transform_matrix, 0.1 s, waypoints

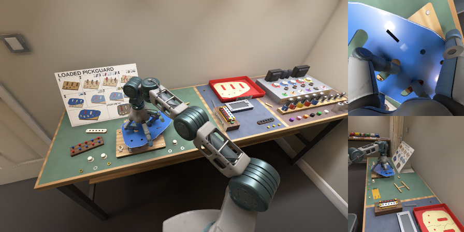R 559 299 42, 0 0 -100, -40 91 0, 41, tips 0 -30 128, 118 0 143, 0 30 128, -101 0 154. Base. Head -3 44. Camera 22 160 650, 72 -3 -69, -5 -100 0
matrix: -0.915 -0.404 0.002 0.559 -0.404 0.915 -0.002 0.299 -0.001 -0.002 -1.000 0.042; gripper: 0.041; thumb: 0.000 -0.030 0.128; index: 0.118 0.000 0.143; middle: 0.000 0.030 0.128; ring: -0.101 0.000 0.154
base: 0.000 0.000 0.000
head: -0.046 0.767

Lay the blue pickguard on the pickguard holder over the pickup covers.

matrix: -0.977 -0.213 0.001 0.533 -0.213 0.977 -0.004 0.341 0.000 -0.004 -1.000 0.043; gripper: 0.026; thumb: 0.000 -0.024 0.123; index: 0.111 0.000 0.148; middle: 0.000 0.020 0.121; ring: -0.098 0.000 0.156
head: -0.031 0.771
